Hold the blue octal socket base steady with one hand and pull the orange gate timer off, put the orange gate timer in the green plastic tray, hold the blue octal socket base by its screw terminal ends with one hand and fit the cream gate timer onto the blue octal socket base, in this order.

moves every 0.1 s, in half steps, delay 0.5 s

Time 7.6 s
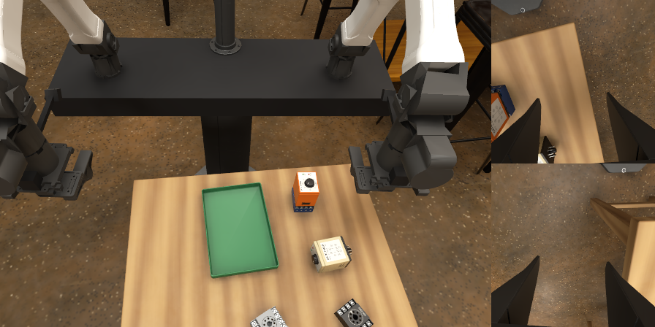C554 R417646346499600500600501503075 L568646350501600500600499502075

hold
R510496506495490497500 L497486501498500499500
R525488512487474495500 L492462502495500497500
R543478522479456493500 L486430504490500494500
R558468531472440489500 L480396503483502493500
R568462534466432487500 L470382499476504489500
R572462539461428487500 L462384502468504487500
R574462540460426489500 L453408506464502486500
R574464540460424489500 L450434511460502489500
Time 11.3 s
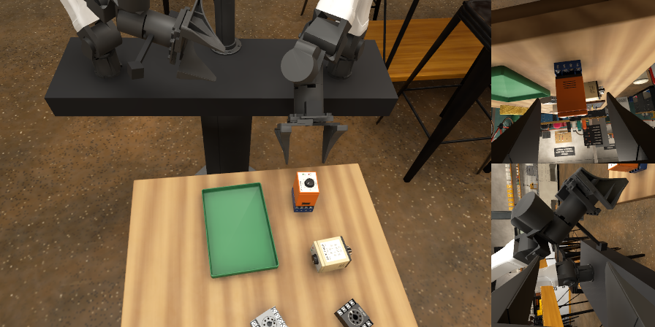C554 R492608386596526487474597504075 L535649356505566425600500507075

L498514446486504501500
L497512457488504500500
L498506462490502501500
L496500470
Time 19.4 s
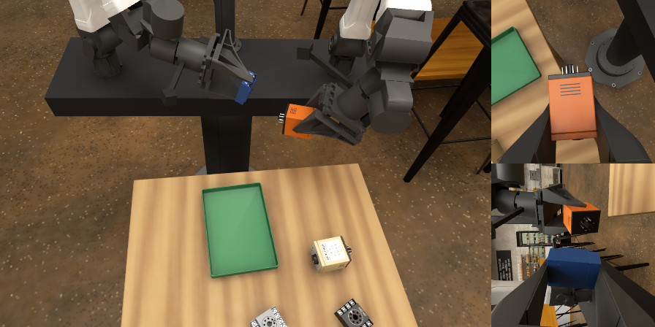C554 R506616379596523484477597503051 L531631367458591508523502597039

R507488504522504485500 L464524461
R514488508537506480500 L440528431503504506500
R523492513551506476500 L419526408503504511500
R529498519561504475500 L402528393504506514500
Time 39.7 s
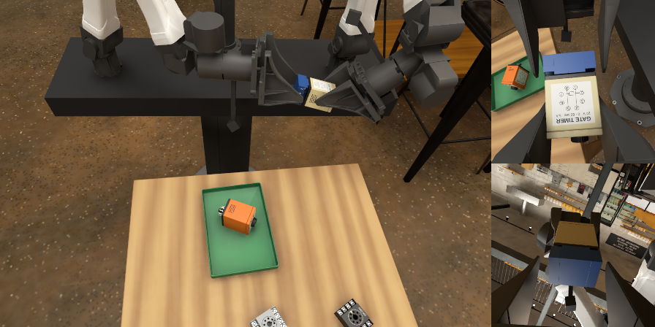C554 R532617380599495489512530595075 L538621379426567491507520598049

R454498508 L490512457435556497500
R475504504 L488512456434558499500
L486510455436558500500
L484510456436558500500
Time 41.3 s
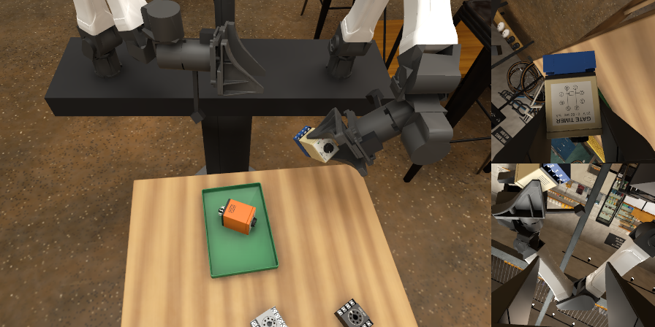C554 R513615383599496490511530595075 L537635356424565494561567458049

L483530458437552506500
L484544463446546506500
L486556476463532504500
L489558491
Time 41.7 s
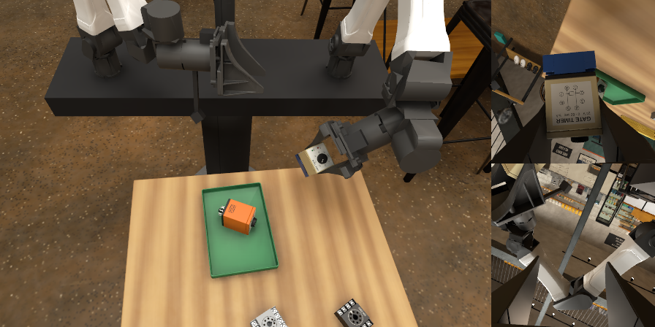C554 R513615383599496490511530595075 L536639350423563495540543419049

L490550501
L491538504
L491522504
hold
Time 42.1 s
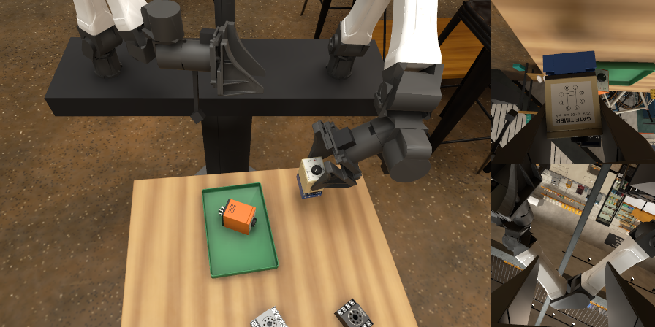C554 R513615383599496490511530595075 L534645343422562496513510401049

hold
hold
L496506502501500503526
L497500501500500500500
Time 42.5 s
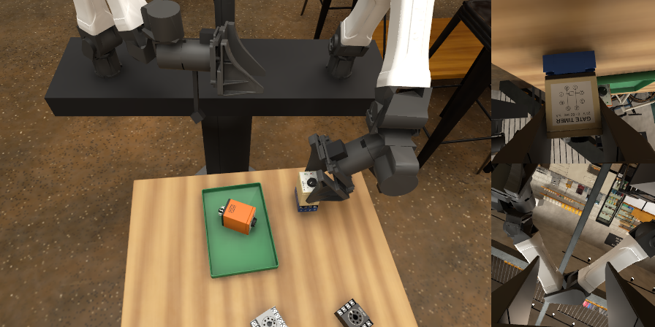C554 R513615383599496490511530595075 L534653343421561496510505401049

L497500501
L502498501
L517488503
L535474504
L559454501
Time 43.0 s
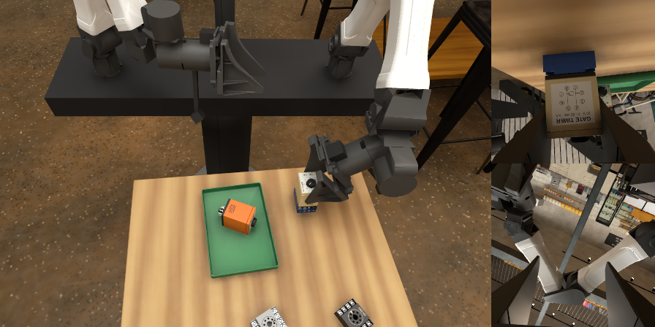C554 R513615383599496490511530595075 L534652343421561495510505401060

L578438496
L579432494
L567438495494498503500
L544452495
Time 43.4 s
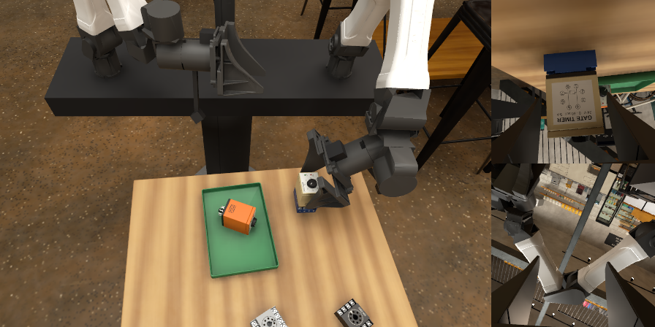C554 R513615383599496490511530595075 L535652344421561496510506401075

hold
L510478494495500501500
hold
hold
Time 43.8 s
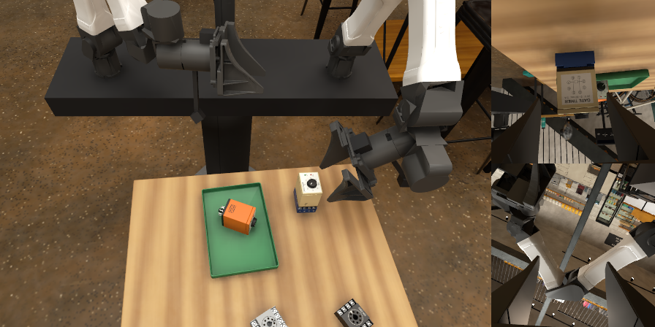C554 R513615383599496490511530595075 L547645344421561497510507401075

hold
hold
hold
hold
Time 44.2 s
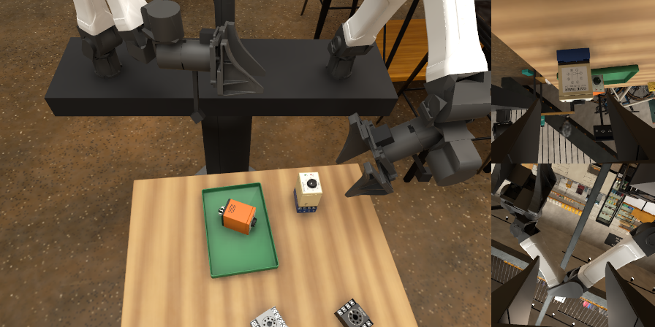C554 R513615383599496490511530595075 L551642345421561496510507401075

hold
hold
hold
hold
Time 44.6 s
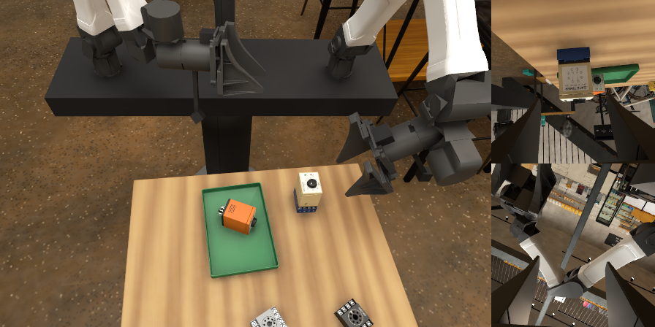C554 R513615383599496490511530595075 L551642345421561496510507401075

hold
hold
hold
hold
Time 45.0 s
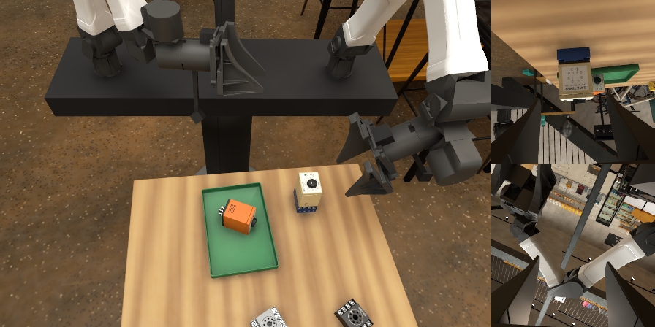C554 R513615383599496490511530595075 L551642345421561496510507401075

done
